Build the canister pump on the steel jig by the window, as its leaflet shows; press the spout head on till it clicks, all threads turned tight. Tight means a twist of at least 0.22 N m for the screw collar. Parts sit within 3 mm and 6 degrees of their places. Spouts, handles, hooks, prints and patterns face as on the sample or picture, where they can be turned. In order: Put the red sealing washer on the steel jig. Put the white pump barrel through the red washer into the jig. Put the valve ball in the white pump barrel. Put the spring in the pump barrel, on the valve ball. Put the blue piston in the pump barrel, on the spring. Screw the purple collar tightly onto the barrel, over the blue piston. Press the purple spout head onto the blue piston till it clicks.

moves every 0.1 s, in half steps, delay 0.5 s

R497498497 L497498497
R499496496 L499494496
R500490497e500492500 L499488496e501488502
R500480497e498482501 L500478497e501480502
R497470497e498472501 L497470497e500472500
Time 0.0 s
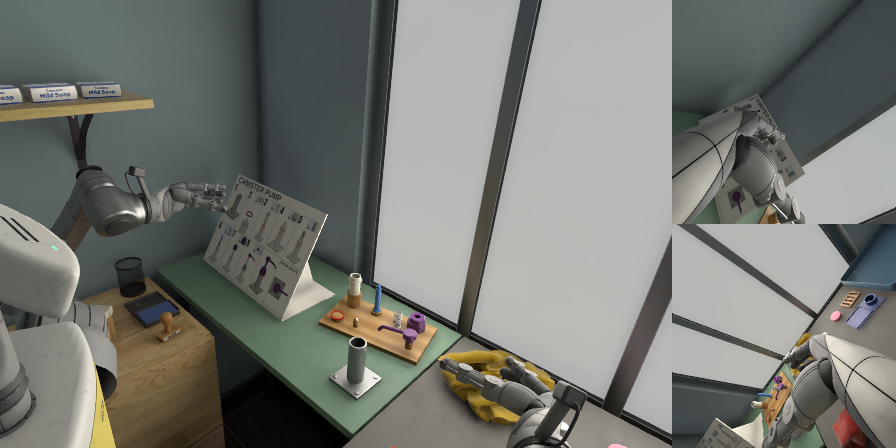C524 R553602361460509591585541534104t509490633i525612635m507613635r489613631e529660265 L437590479596514524525493404104t509510633i525388635m506387635r489387631e334642451

R497462497e500464500 L497462497e500464500
R497454497e501456502 L497454497e501454502
R499446496e504450502 L499446496e502448506
R499446496e504450502 L499444496e504446507
R500448497e504452502 L499446498e502448506
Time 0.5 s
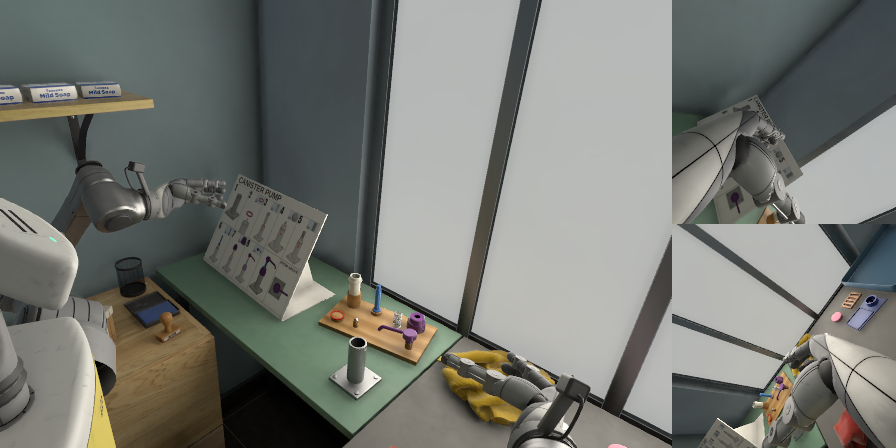C524 R553598361460509591585541534104t509490633i525612635m507613635r489613631e529657265 L437585479596514524525493404104t509510633i525388635m506387635r489387631e334638451

R499456498e500458500 L499456498e501458502
R497458497e498460501 L499460496e500460500
R497458497e498460501 L499456496e500458500
R499456496e500458500 L497452497e501454502
R499456496e500458500 L497456497e501456502
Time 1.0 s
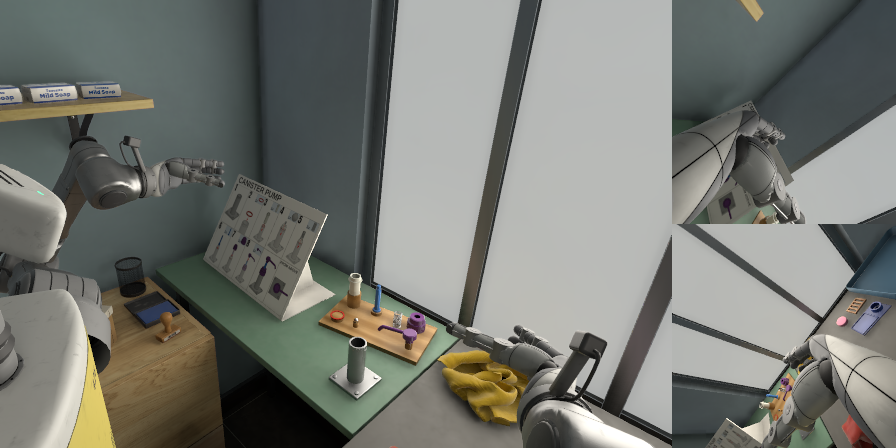C524 R553585361460509591585541534104t509490633i525612635m507613635r489613631e530644265 L437573479596514524525493404104t509510633i525388635m506387635r489387631e335625452

R499458496e500460500 L499460496e500460500
R499456498e500460500 L499456496e501458502
R499458498e498460501 L497456497e501456502
R499456496e500458500 L497454497e501456502
R499454496e500458500 L499454496e501454502
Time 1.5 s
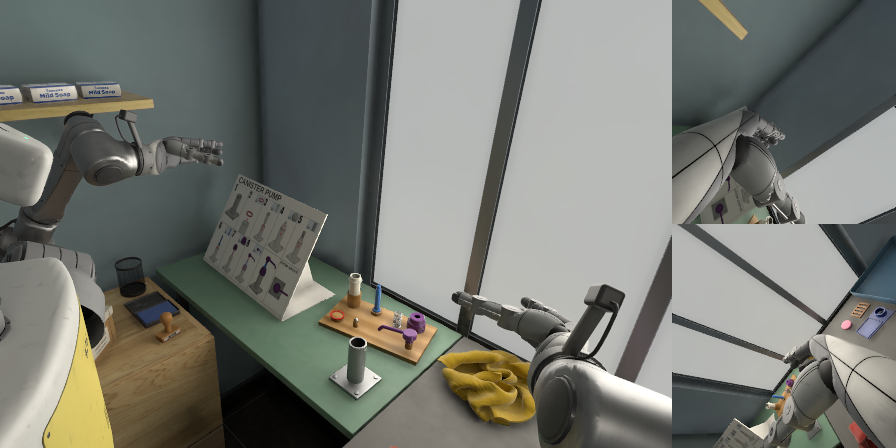C524 R553573361460509591585541534104t509490633i525612635m507613635r489613631e530633265 L437561479596514524525493404104t509510633i525388635m506387635r489387631e335614452

R499452496e501456502 L499452496e501452502
R497458497e498460501 L499456496e500458500
R497456497e500458500 L497454497e501456502
R497456497e500458500 L497456497e501456502
R499458496e500460500 L499458496e501458502
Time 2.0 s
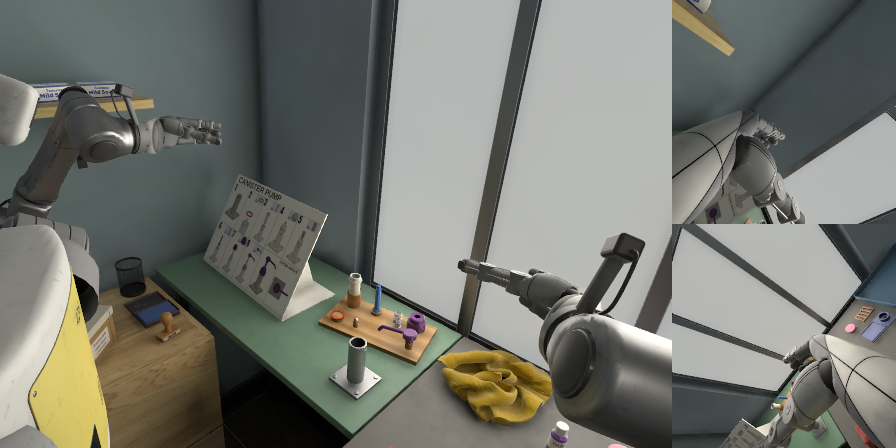C524 R553563361460509591585541534104t509490633i525612635m507613635r489613631e530621265 L437550479596514524525493404104t509510633i525388635m506387635r489387631e335602452

R499458496e498460501 L499456496e501458502
R499454496e498458501 L499454496e501454502
R497454497e500456500 L497454497e500454500
R497456497e500458500 L497456497e500456500
R499460496e498462501 L497460497e500460500
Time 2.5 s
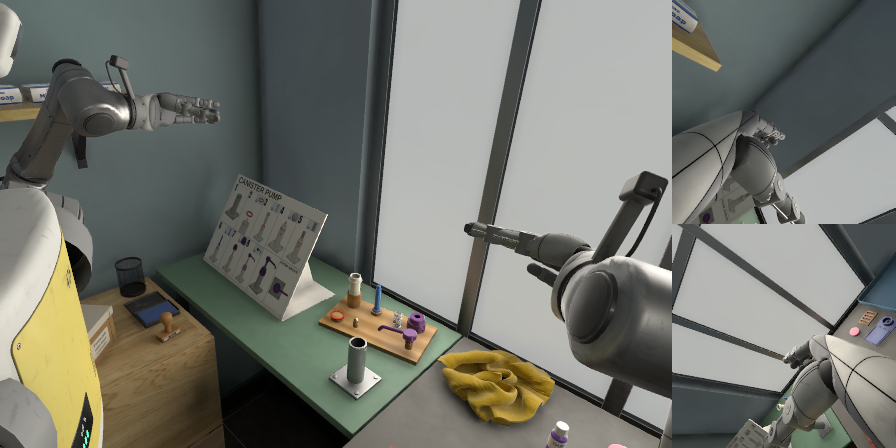C524 R553552361460509591585541534104t509490633i525612635m507613635r489613631e530610265 L437539479596514524525493404104t509510633i525388635m506387635r489387631e335591452

R499468496e496468501 L499466496e500466497
R499478496e494476500 L499476496e499476496
R497486497e497486500 L499484496e500486497
hold
hold
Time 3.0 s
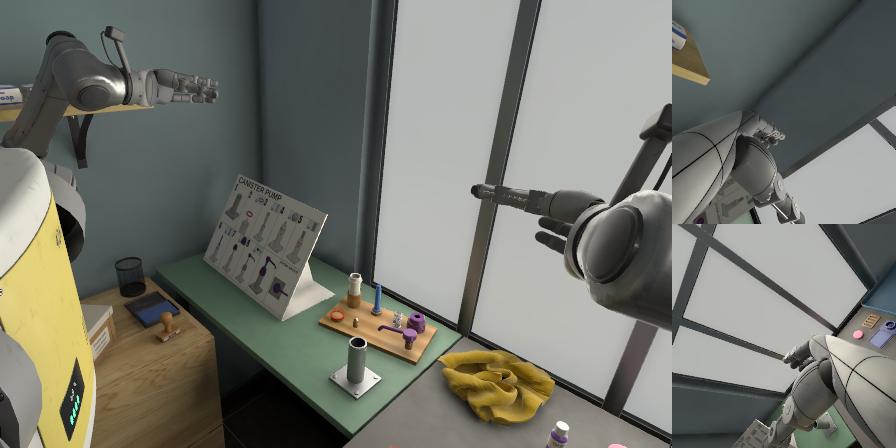C524 R553540361460509591585541534104t509490633i525612635m507613635r489613631e529599265 L437528479596514524525493404104t509510633i525388635m506387635r489387631e334580452

R500496497
hold
hold
B503500496
B511500482
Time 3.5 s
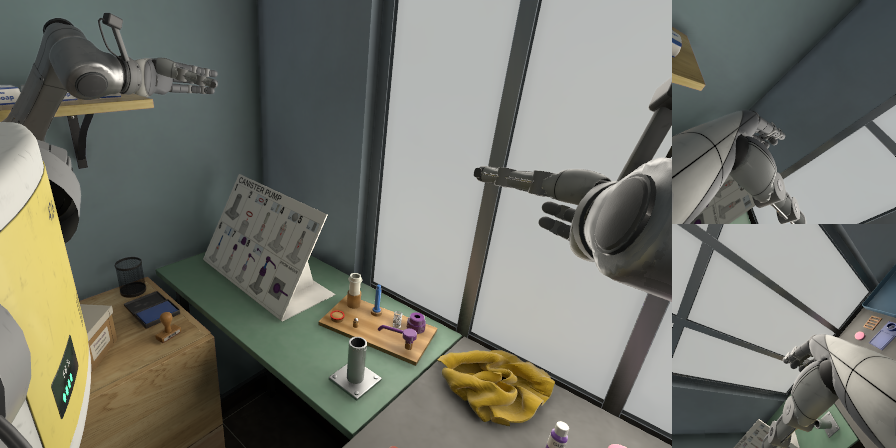C524 R552538361460509591585541534104t509490633i525612635m507613635r489613631e528596265 L437525479596514524525493404104t509510633i525388635m506387635r489387631e334577451

B521500465
B528499455
B528499457
B520499470
L491496495
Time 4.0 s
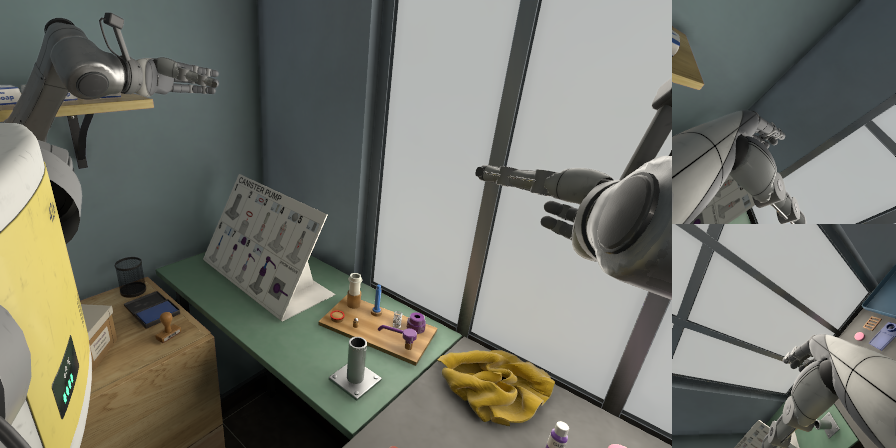C524 R554537359461509592586540532104t509490633i525612635m507613635r489613631e529595263 L440525479597514522523493403104t509510633i525388635m506387635r489387631e339577453

hold
hold
hold
hold
R518508500
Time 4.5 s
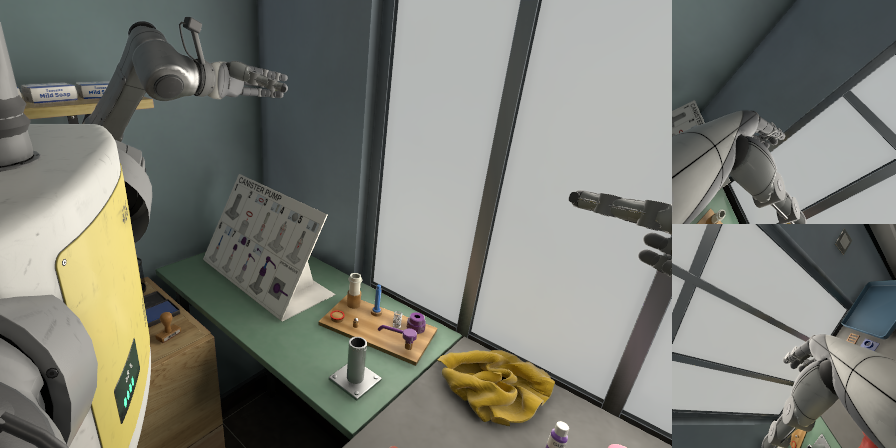C524 R572539344473509596588542521104t509490633i525612635m507613635r489613631e532595252 L474525477598515510511493401104t509510633i525388635m506387635r489387631e365577463

hold
hold
hold
hold
hold
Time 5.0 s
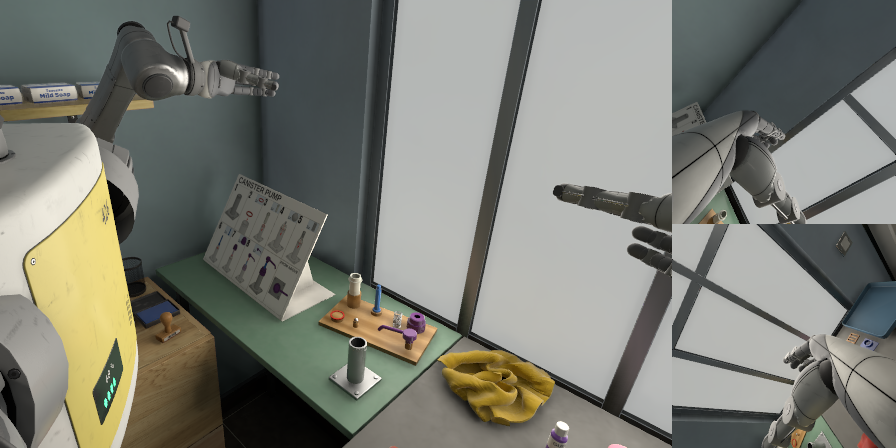C524 R569538344472509596589541521104t509490633i525612635m507613635r489613631e531595252 L470525477598514510512493401104t509510633i525388635m506387635r489387631e365576464

Li499500500m500504500
Li497500500m499525496r499517501
Li494500500m499554477r499546491
Li493500500m500557458r500566460
Lm501536454r501551443
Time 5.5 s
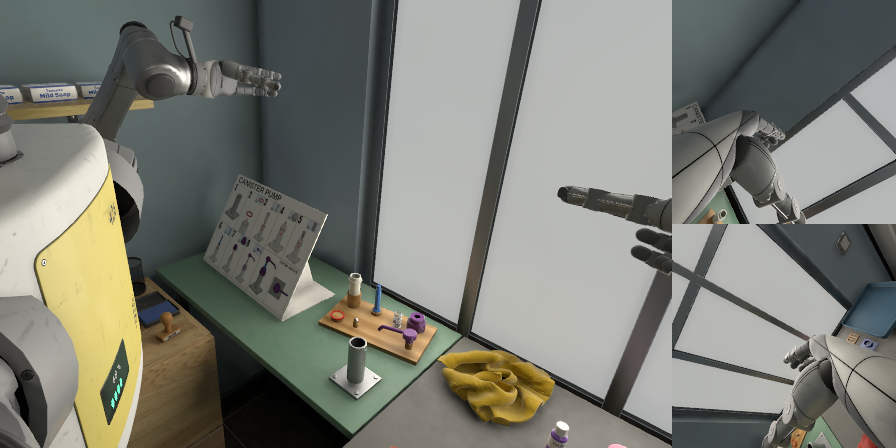C524 R568537344473509596589541522104t509490633i525612635m507613635r489613631e531595252 L469525477598514511512493401104t509510633i525388635m506387635r489387631e364577463

Lm501514471r502522452
hold
Lm500501493r501499493
Lm500500495r500500498
L500498494498502499500
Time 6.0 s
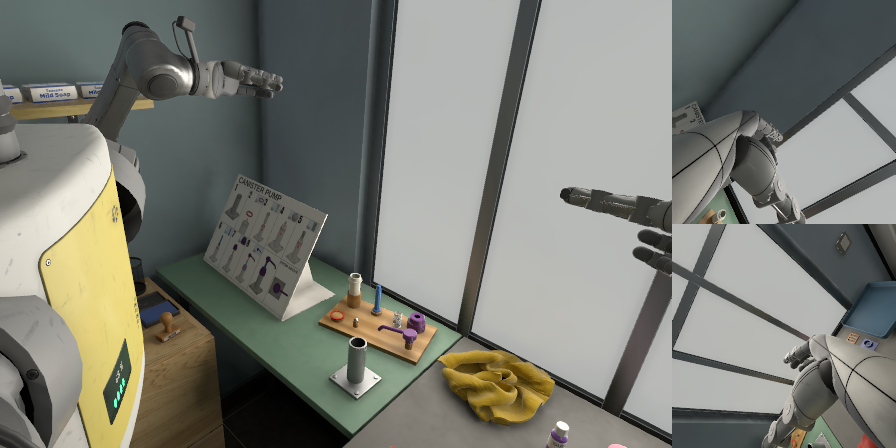C524 R568537344472509596589541522104t509490633i525612635m507613635r489613631e531595252 L470525477598514510512493401075t509510633i518388635m506450596r488454595e365577463

L506502490495506496500
L516508482488512492500e503506500
L528514474478518486500e504508498
L537516463469526481500e505516497
L544518453460532476500e507524495
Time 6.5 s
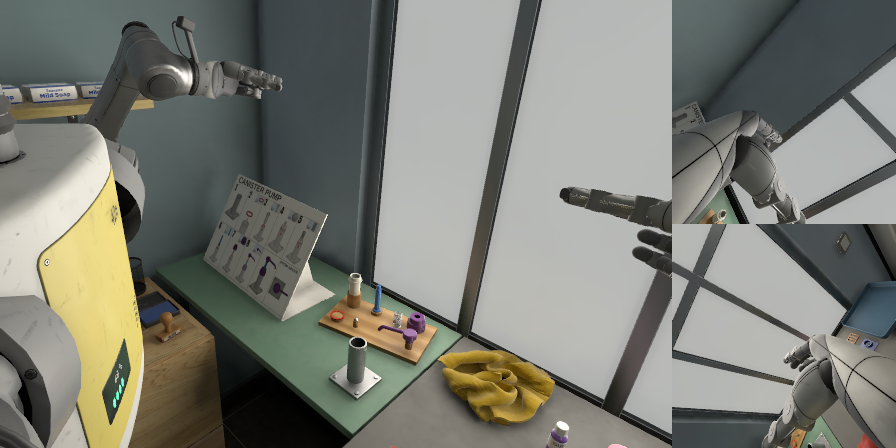C524 R568537344472509596589541522104t509490633i525612635m507613635r489613631e531595252 L470525477599514510511492401073t509510633i517389635m506453580r489457572e365577463

L547516446448536468500e508528494
L546512442437540463500e511534491
L543506442422544459500e511540488
L538500448408544457500e516544488
L531492461395544453500e519546485
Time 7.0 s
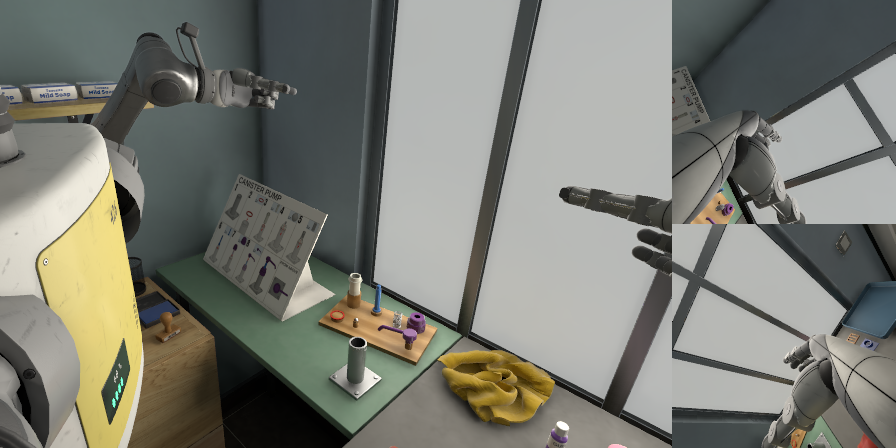C524 R568537344473509596589541521104t509490633i525612635m507613635r489613631e531595252 L479528469599500490490470405073t509510633i517389635m506453580r489457572e366581463

L526488480380542451500e520550483
L522494508369540452500e523552480
L521508537359536454500e527556478
L524534566350530456500e530558475
L529570589341524460500
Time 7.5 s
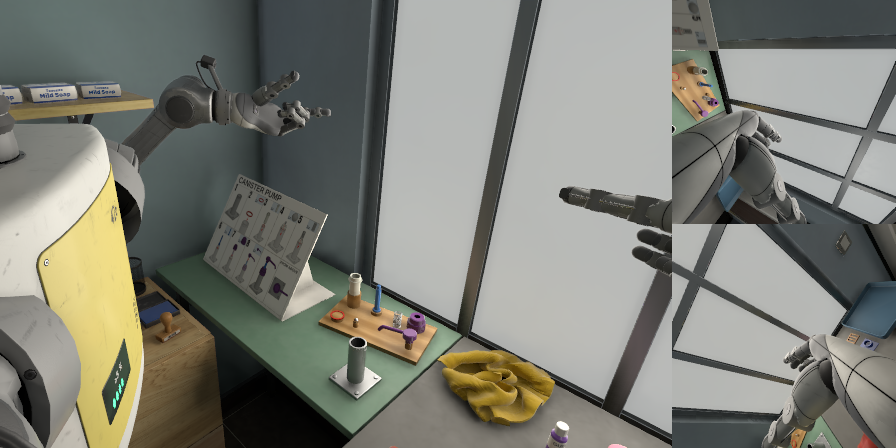C524 R568537344473509596589541521104t509490633i525612635m507613635r489613631e531595252 L490527455581447475442429460073t509510633i517389635m506453580r489457572e369591460

L538612599339516463500
L545656595338508467500
L546700578338500476500e532550467
L540732548340492480500e526544467
L524746521343482482500e522536469
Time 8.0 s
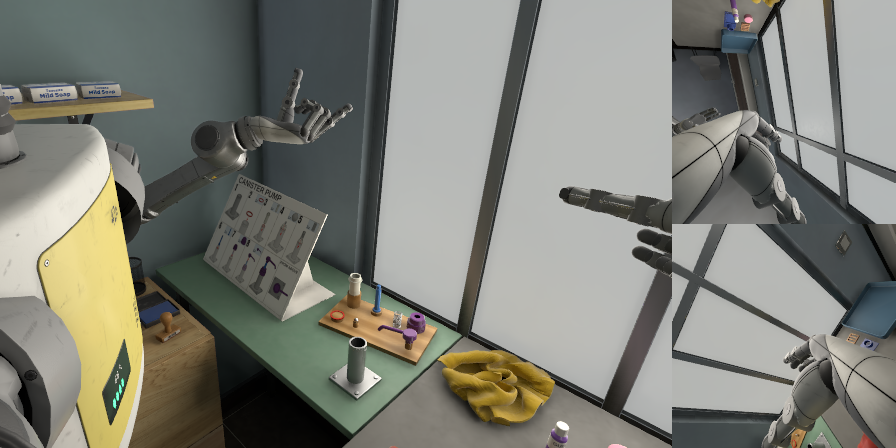C524 R568537344473509596589541521104t509490633i525612635m507613635r489613631e531595252 L496536474553437557421488560073t509510633i517389635m506453580r489457572e376605453

L501730498347470481500e518530473
L476694487355462477500e508520478
L456646483371454475500e500514482
L445598487389450472500e495508485
L443562493407448472500e491504489
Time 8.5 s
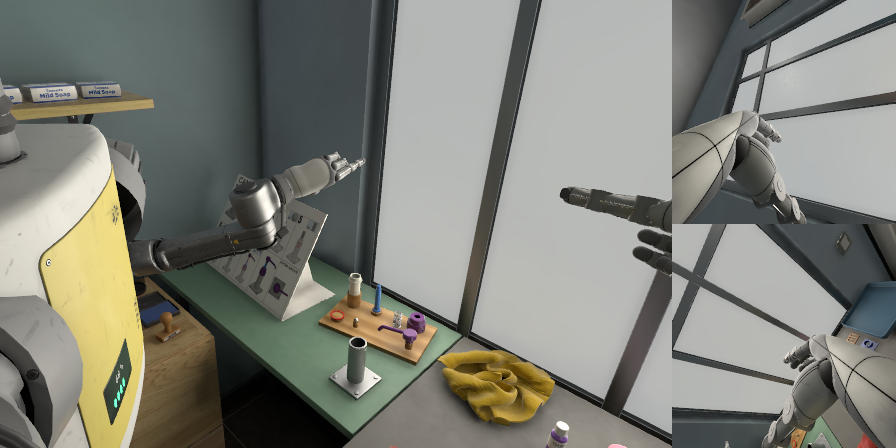C524 R568537344473509596589541521104t509490633i525612635m507613635r489613631e531595252 L506596490544541580427568505073t509510633i517389635m506453580r489457572e383619443

L444540497422450474500e489500491
L447526497435454478500e488500492
L453516496446458480500e490498494
L461508496458464484500e493498496
L469504496468472488500e496498499
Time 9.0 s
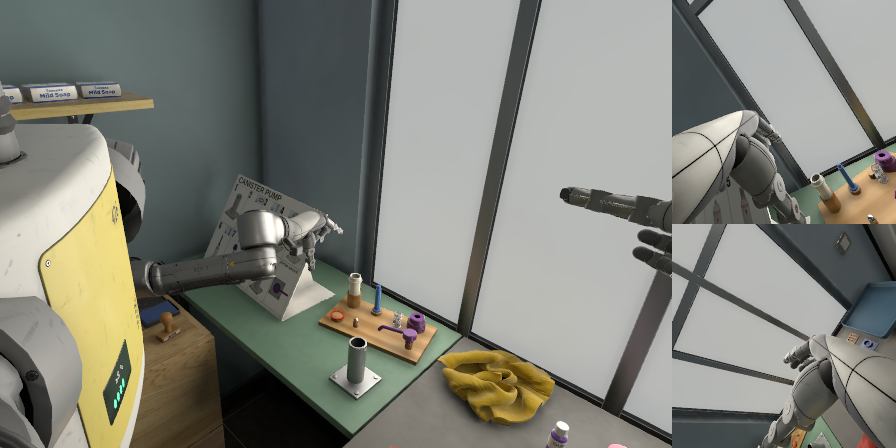C524 R568537344472509596589541522104t509490633i525612635m507613635r489613631e531595252 L496627485540587528458545421073t509510633i517389635m506453580r489457572e381622437

L477502496478480492500e497500500
L484500497486486495500e502500501
Le503500503
hold
L498498499500500500500
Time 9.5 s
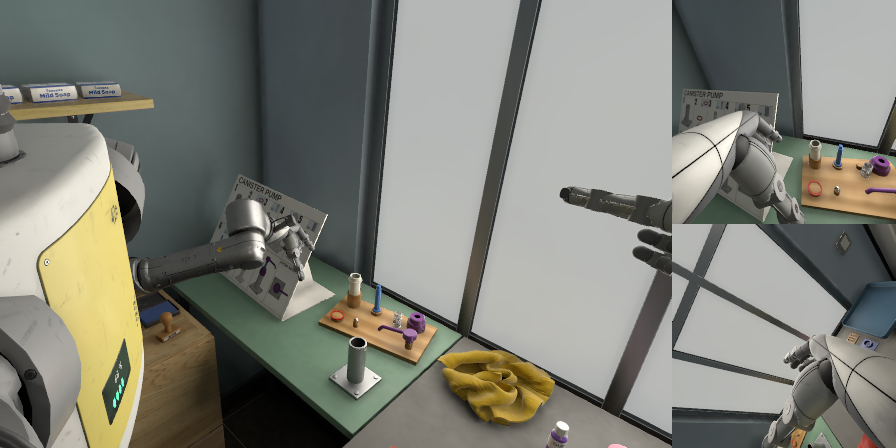C524 R568537344472509596589541522104t509490633i525612635m507613635r489613631e531595252 L485632484551586503495507400073t509510633i517389635m506453580r489457572e377622435

hold
hold
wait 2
L498496496
hold
hold
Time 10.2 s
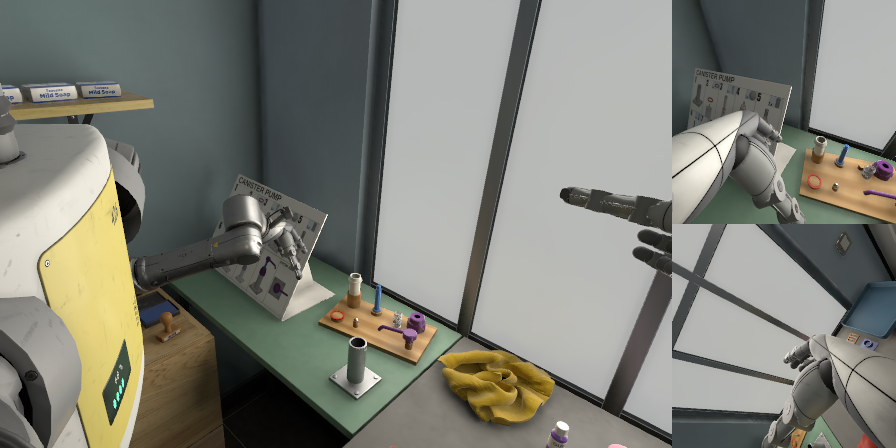C524 R568537344472509596589541522104t509490633i525612635m507613635r489613631e531595252 L484632484553585500501500400073t509510633i517389635m506453580r489457572e377622434

hold
L503488500500498500500t501495501i499503501
L509488502500496500500t501491501i499507501
L524522513500496500500t502489500i500510500
L537566524500496500500t502489500i500508500e538522490
L543588530501494498500t502490500i500505499e541528483
L540592527501494498500t502490500i500505499e543528481
L534592525501494498500t502490500i500508499e542528479
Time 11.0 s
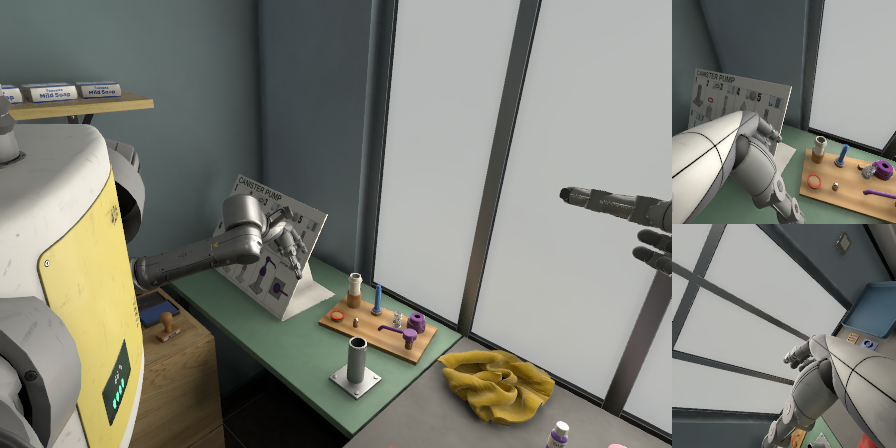C524 R568537344473509596589541522104t509490633i525612635m507613635r489613631e531595252 L484631484553585501502500400069t509507634i516391635m506453580r489457572e379622435

L530592523501494498500t501496500i500510500e541526477
L525584517t501496500i500504500e540524479
L524572513501498498500i500504500e536520483
L519558506t500492500i500508500m500500499r500500499e530516487
L514542502t500502500i500501500m501500500r500500499e525512490
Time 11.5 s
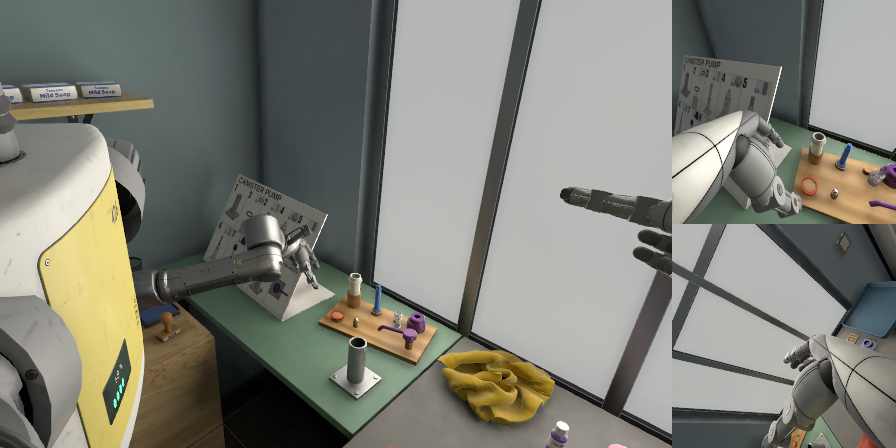C524 R569537344473509596589541521104t509490633i525612635m507613635r489613631e531595252 L494650490553585503506500400046t512491634i516404636m506453580r489457572e389629432

L508528499500498500500t500501500i500502500e519508493
L506516500i500497500m500500501r500500501
Li500499500r500500501
L498500499
hold
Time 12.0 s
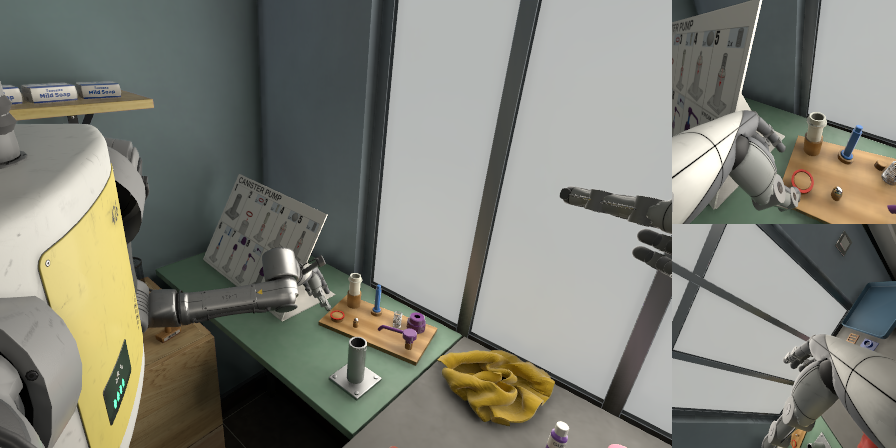C524 R568537344473509596589541521104t509490633i525612635m507613635r489613631e531595252 L501669494554584505508500400032t513483634i516416636m506453580r489457571e397633428

hold
L504506498
L510514498
L514520499
L514524499
L514522499
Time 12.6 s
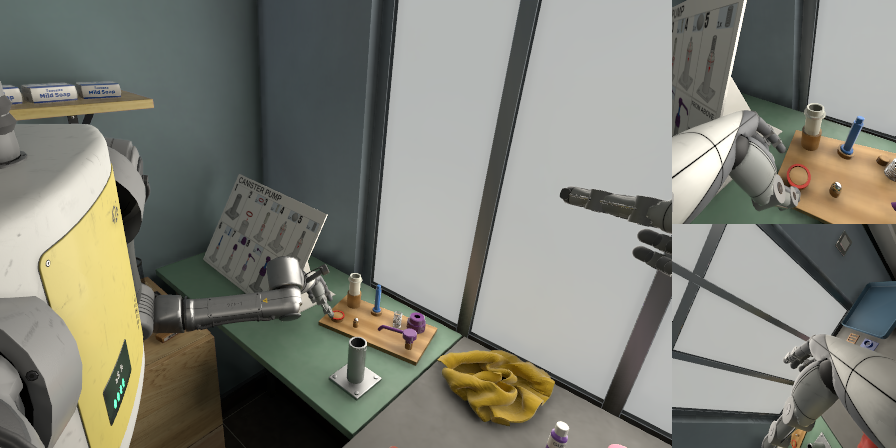C524 R568537344473509596589541522104t509490633i525612635m507613635r489613631e531595252 L503672494554584505509500400036t513485634i516414636m507453581r489457572e398634427

L511516499t500499500i500502500
L506512500t501496500i500505500
L504506498i500505500
L501502498i500505500
Lt501497500i500505500
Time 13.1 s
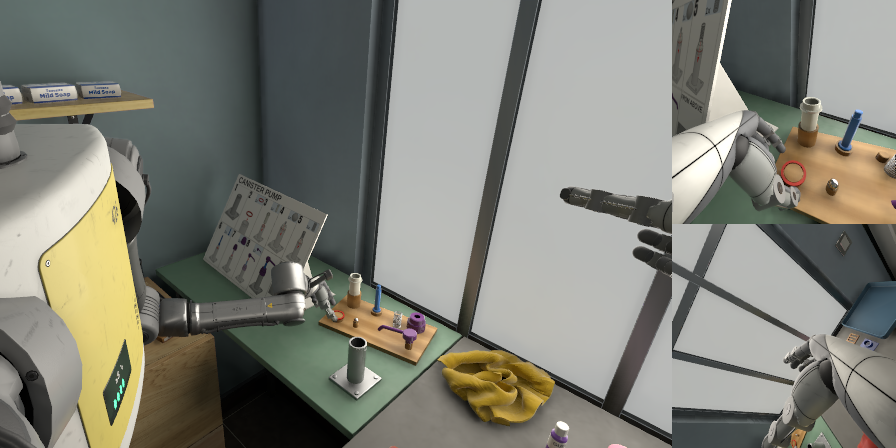C524 R568537344473509596589541522104t509490633i525612635m507613635r489613631e531595252 L506678494554584505509500400036t513485634i516414636m507453581r489457572e403635426

Li500505500
Lt501497500i500505500
Lt501496500i500506500
Lt501496500i500506500
Lt501496500i500506500
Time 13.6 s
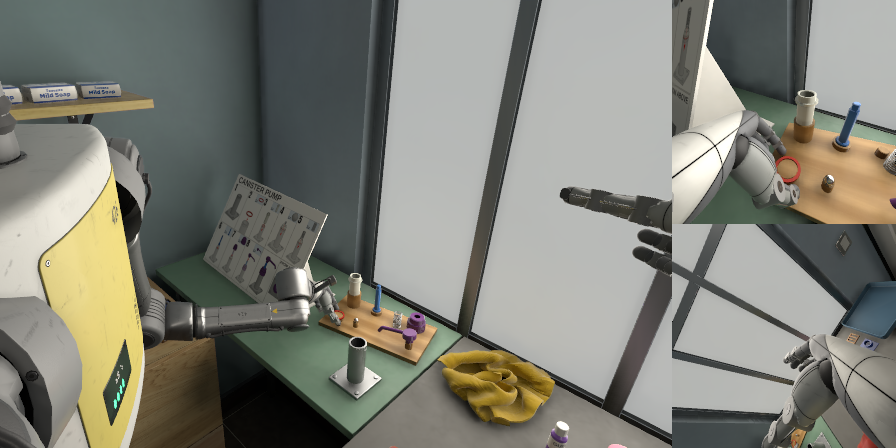C524 R568537344472509596589541522104t509490633i525612635m507613635r489613631e531595252 L507680495554584505509500400030t513482634i516419636m507453581r489457572e404636425

Lt500498500i500502499
Lt500494499i500506498m500500498r500500498
L498490499t501491499i501508498m500500496r500500497
L500474497501502498500t501490499i501509498r500500497
L500452484501508498500t500495499i501505499m500500497r500500497e483490517
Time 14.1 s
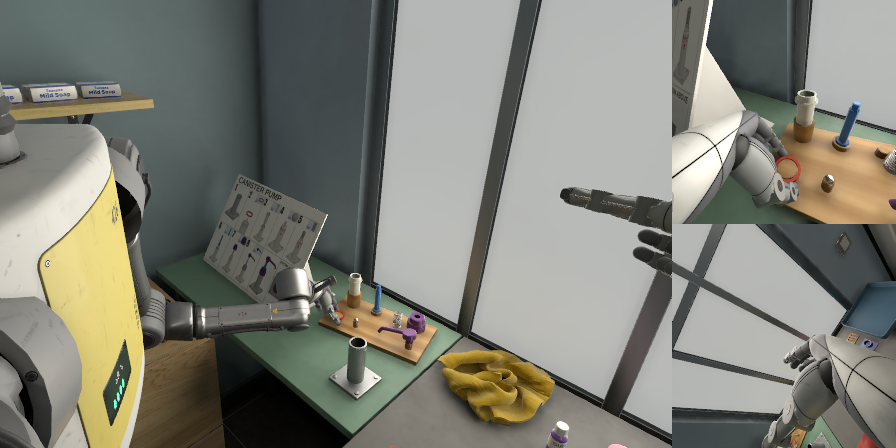C524 R568537344472509596589541522104t509490633i525612635m507613635r489613631e531595252 L507680495554584505509500400024t514480634i517426636m507453581r489457572e404636425

L500430460500518500500t500496499m500500497r500500497e468482525
L502422440500526500500t500495499m500500497r500500497e461478527
L503424426500530500500t500493499i500506499m500500497r500500497e462478525
L504432416499532502500t500492499i500507498m500500497r500499497e465478525
L507434410499534502500t501490499i501508498m500500497r500499497e471478525
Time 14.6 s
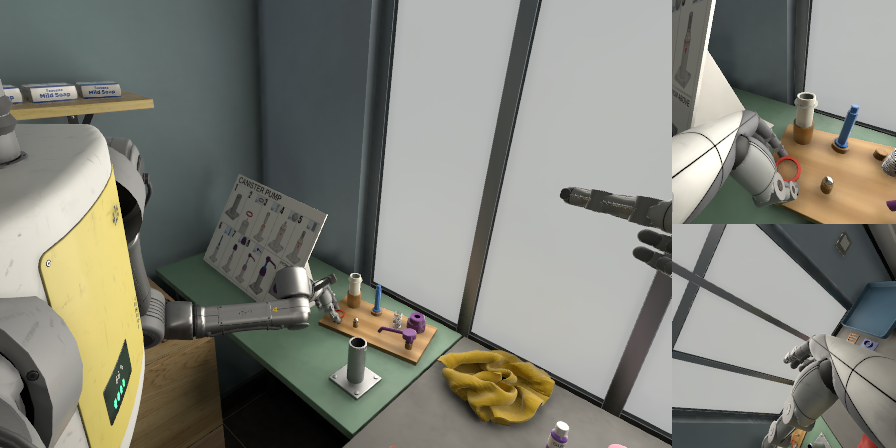C524 R569537344472509596589541522104t509490633i525612635m507613635r489613631e531595252 L508677494554584504508500400022t514478634i517427635m507453577r489457569e402635427

L505436409500534500500t500490499i501510498m500500497e475478526
L505436409498534499500t500488498i501510498m500500497r500499498e481478528
L505448409497532500500t500489498m500499497r500499498e489482525
L508464406497530500500t500487498i501511498e497488516
L507486419500524500500t501488498r500499499
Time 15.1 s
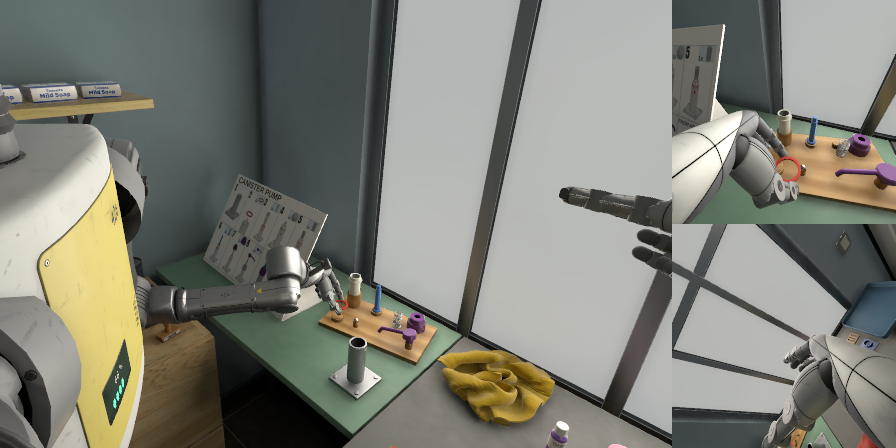C524 R568537344472509596589541522104t509490633i525612635m507613635r489613631e531595252 L509656474553584490481500402022t514479634i516428635m507453572r489456563e392629432

L505506443500514500500t501488498
L505520464t500490498i502509498
L503522476t500494499i501505499
L502518483t500495499i501504499m500500502r500500501
L499512489t499494499m500500503r500501502
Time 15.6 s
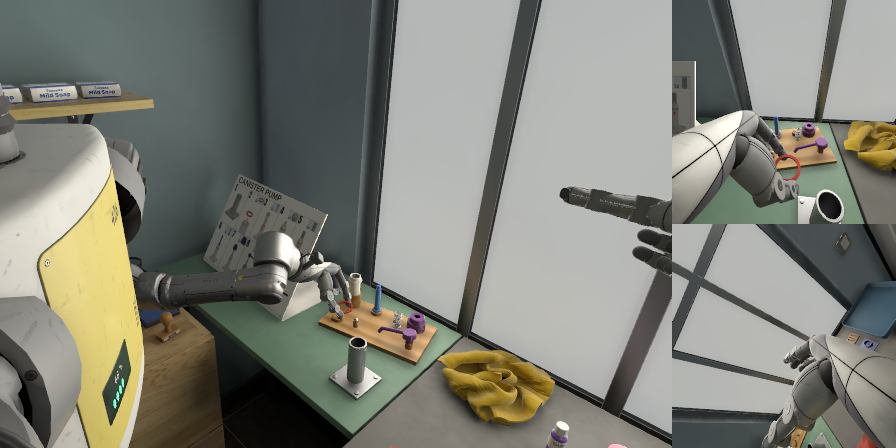C524 R568537344472509596589541522104t509490633i525612635m507613635r489613631e531595252 L511646452549584477458500409021t514477634i516429635m507452568r489455561e389626436

L498506493t500494499r500501503
Lt499494499m500500502
Lt499494499
Lt499494499
Lt499494499
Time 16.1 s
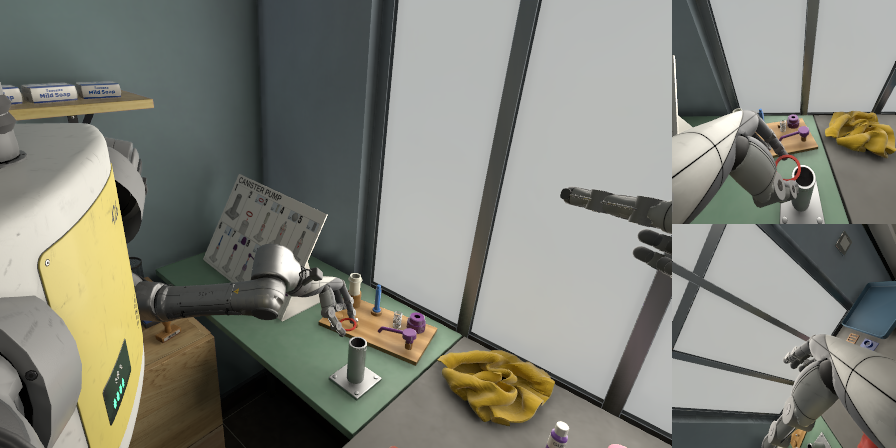C524 R568537344472509596589541522104t509490633i525612635m507613635r489613631e531595252 L512650444548585476454500411022t514478634i517428636m507452569r489454561e389629431

L501500498t499494499m500500501
L504502495t499494499
L509508492t499494499
L518514489t499494499
L522516487t499494499
L519516487t499494499
L514516491t499494499
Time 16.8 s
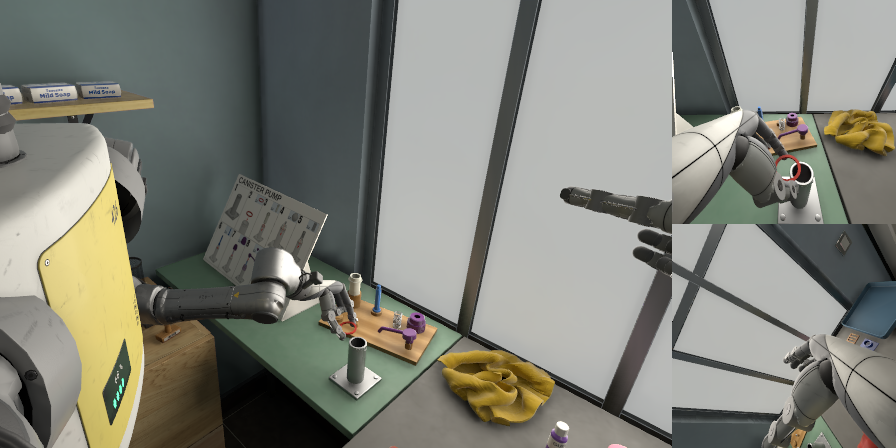C524 R568537344473509596589541522104t509490633i525612635m507613635r489613631e531595252 L512651443548584475454500411022t514478634i517428636m507452572r489455564e390629431

L505514494t499494499
L500512497t499497500i500503500
L497508500t500501500i499500500
L497508500i500499500
hold
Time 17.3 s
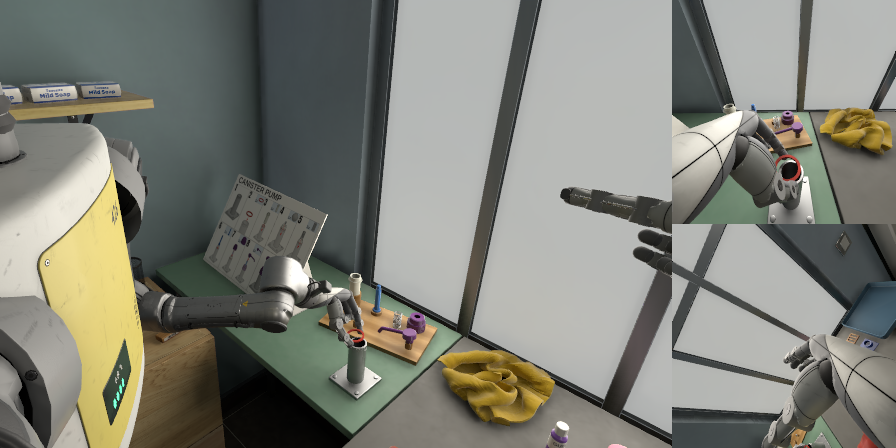C524 R569537344473509596589541522104t509490633i525612635m507613635r489613631e531595252 L517655441547585475454500411022t514478634i517428636m507452572r489455564e394632428

Lt500501500i500499500
Li500498500
Lt499505500i499494500
Lt499507500i499486500m500501504r500501504
Lt499505500i499484500m500501506r500501505
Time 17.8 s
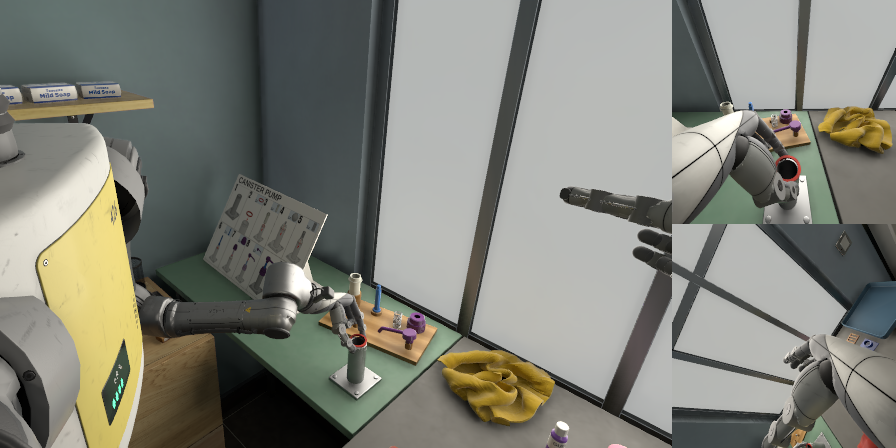C524 R568537344473509596589541522104t509490633i525612635m507613635r489613631e531595252 L518657441548584476454501411024t514480634i517427635m507452572r489455564e394633427

Lt500502500i500492500r500501506
L498492499t500499500i500499500m500500504e504496511
L498480499t500498500i500503500
L496468507500498500500t501496500i500502500m500500502r500500502
L493456529498488499500t501496500i500504500
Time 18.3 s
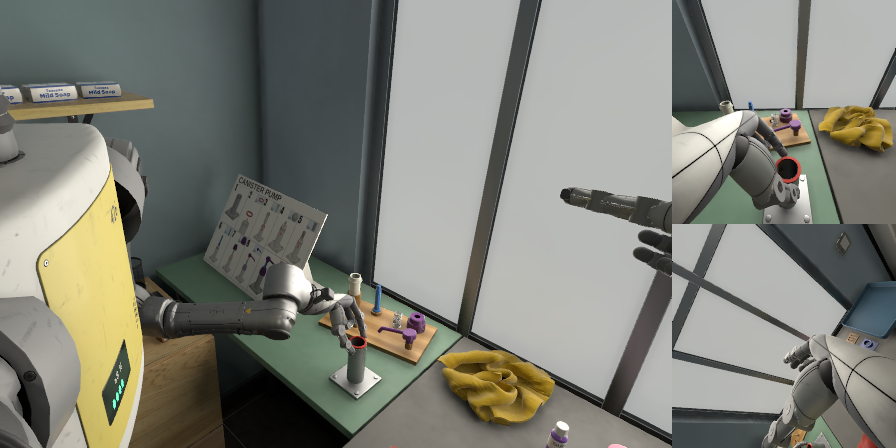C524 R568537344472509596589541522104t509490633i525612635m507613635r489613631e531595252 L518658441548584476454500411034t513485634i516418635m507453574r489456566e394633427

L491450553498478499500i500504500
L490454576500470497500
L489464591501466498500t500498500i500504500m500500499r500500499e525500514
L488474599501462498500t500502500i499500500m499500500e529500515
L487482600501462498500t500501500i499500500e532502512
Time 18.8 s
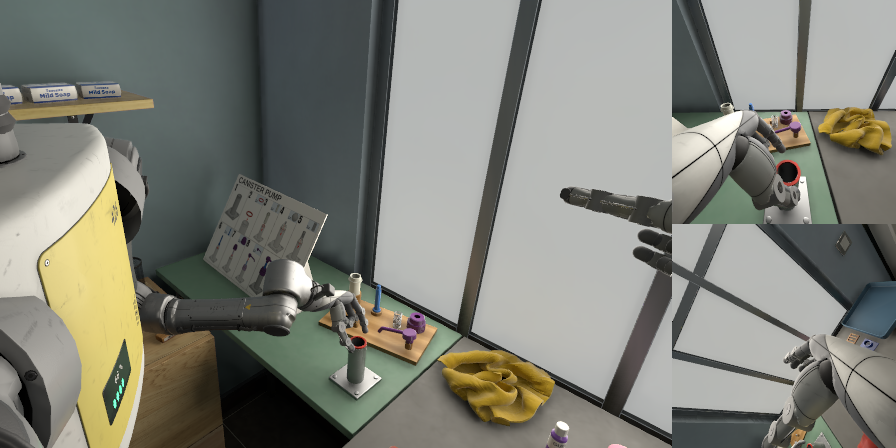C524 R568537344473509596589541522104t509490633i525612635m507613635r489613631e531595252 L517654442548584476456500410033t513483634i516414635m507453580r489456571e395632429

L489484601501462498500t500499500i500499500m500500501e536502510
L487484603501462498500t500498500r500500501e541500514
L487484603501460498500e545498515
L487488603501462498500e549498516
L489496601501462498500e551496518
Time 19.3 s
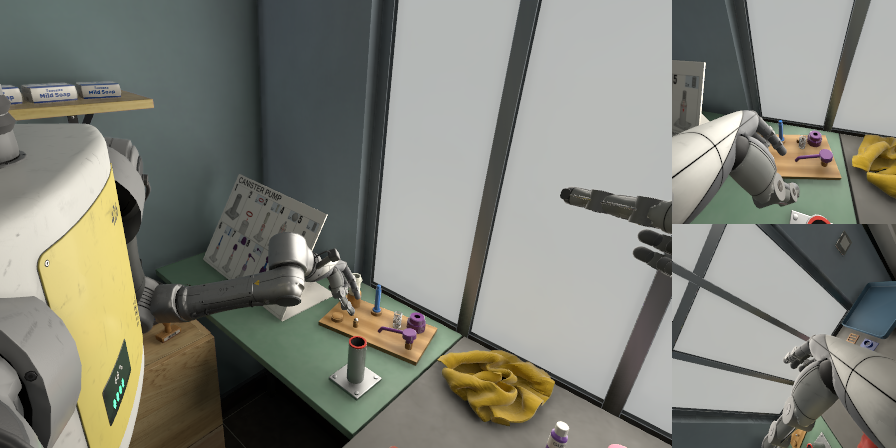C524 R568537344473509596589541522104t509490633i525612635m507613635r489613631e531595252 L515644467555583492487500401030t513482634i516418635m506453580r489456571e401632432

L491506596501464498500e549496516
L497518577503470500500e545496510
L501528554503480500500
L508532528503490500500
L512532511
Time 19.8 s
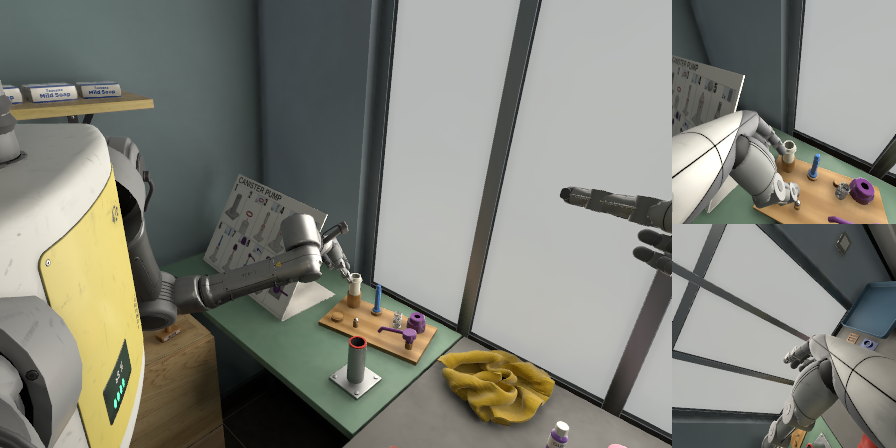C524 R568537344473509596589541521104t509490633i525612635m507613635r489613631e531595252 L512641493556582509517499401028t513480634i516418635m507453580r489456572e411631436

L509524502
L504516501
L501506498
hold
hold
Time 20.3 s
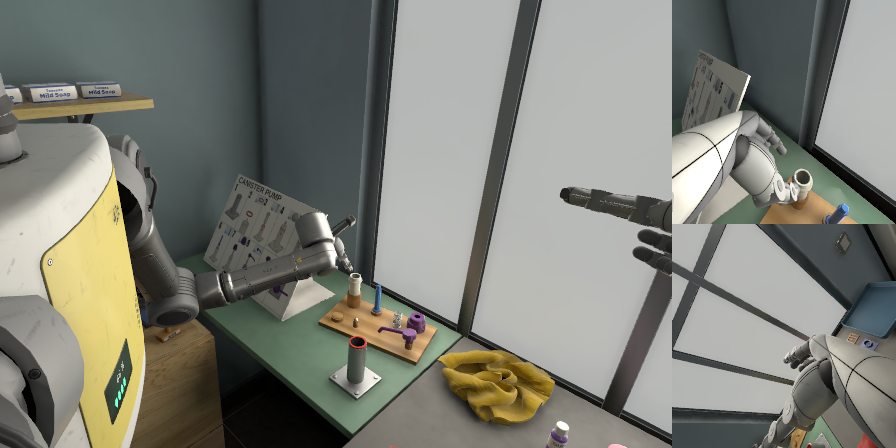C524 R568537344473509596589541521104t509490633i525612635m507613635r489613631e531595252 L513647509554582520535500406028t514480634i516418635m507453580r489456572e418631437

L503504500
L509512502
L514520505
L516526506500498500500
L517524504
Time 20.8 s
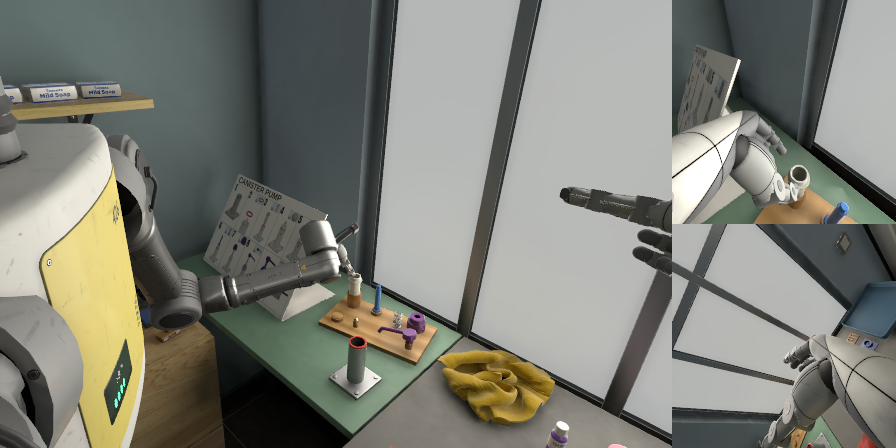C524 R568537344473509596589541522104t509490633i525612635m507613635r489613631e531595252 L514651509554582520535500406028t514480634i516418635m507453580r489456572e419631436

L513520503500500500500t500499500i500502500
L509512502t501495500i500505500e510496506
L503506500
L500500500t501496500i500505500
Lt501496500i500505500
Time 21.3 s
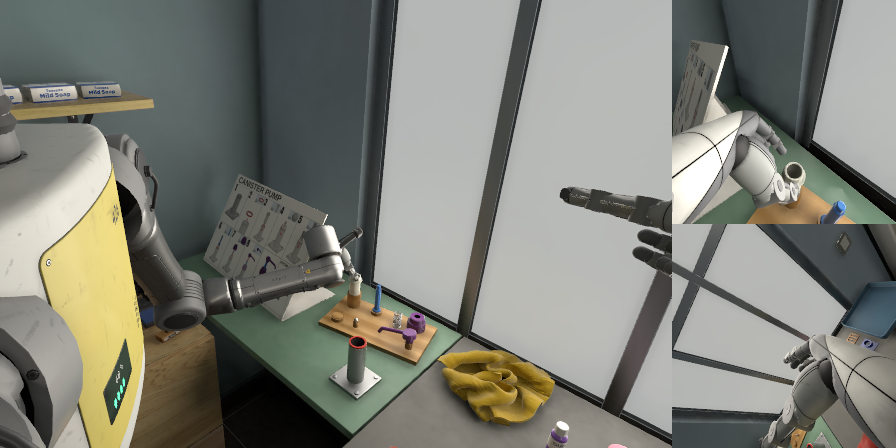C524 R568537344473509596589541521104t509490633i525612635m507613635r489613631e531595252 L518656511553582520536500407028t514480634i516418635m507453580r489456572e423632436

Li500505500
Lt501496500i500505500
Lt501496500i500505500
Lt501496500i500505500
Lt500497499i500504499r500500499
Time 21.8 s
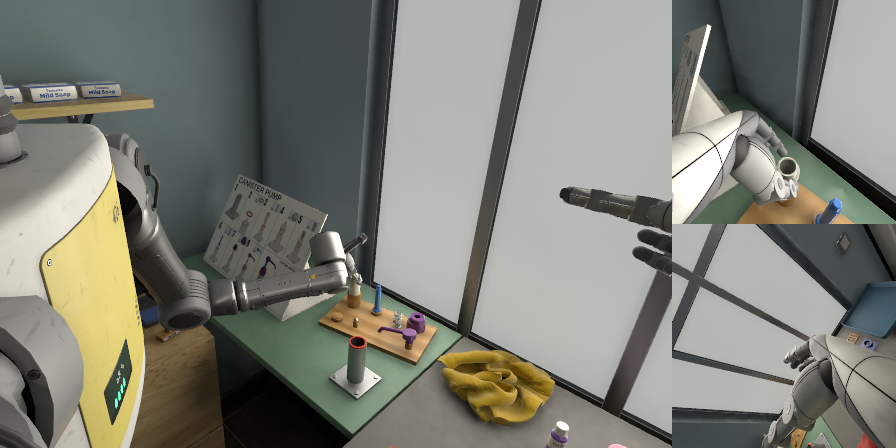C524 R568537344472509596589541522104t509490633i525612635m507613635r489613631e531595252 L520659511553582520536500407021t514476634i516423635m507453580r489456572e424631436

L498490499t500491498i501510497m500500497r500500497
L498480499t501484496i502516495
L498464499t501483495i502516495m500500496r500500497
L498450496t501482495i502516495m500500497r500500497
L498440490500502500500t501482495m500500497r500500497
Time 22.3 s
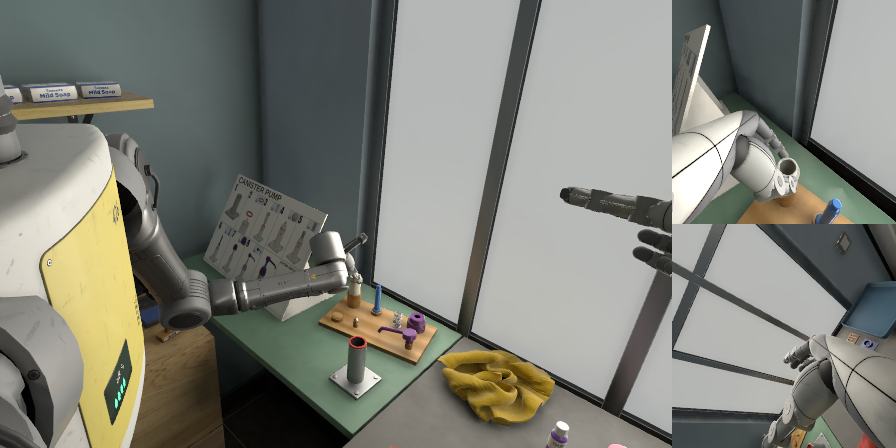C524 R568537344472509596589541522104t509490633i525612635m507613635r489613631e531595252 L520659511553582520536500407015t515472634i516428636m507453580r489456572e424631436

L497436482500508500500t501483495i503517495m500500497r500500497e498490517
L496436459500518500500t501483495m500500497r500500497e480492517
L494438434500528500500t501483495m500500497r500499497e467496511
L494444413500536500500t501483496m500500497r500499497e460498503
L495454403500538500500t501483496m500500497r500499497e459498499
